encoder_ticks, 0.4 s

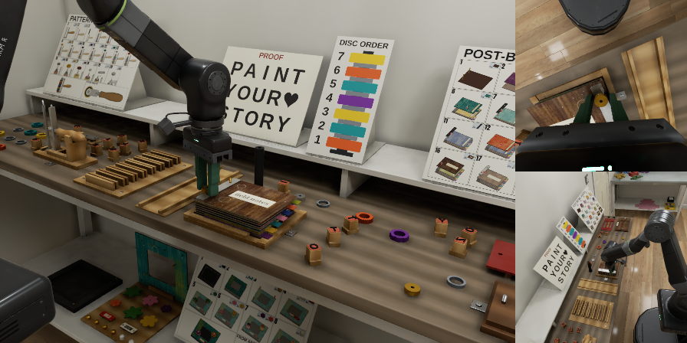R joints 18 39 90 0 50 4, 499 -209 70, 0 0 -100, 38 93 0, 31. Torso joints 458. Base. Camera -243 -716 462, 82 43 -37, 47 -88 2
2252,2497,3072,2052,2622,2095,31,458,0,0,2048

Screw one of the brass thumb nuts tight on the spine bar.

2251,2497,3072,2050,2621,1471,31,458,0,0,2048
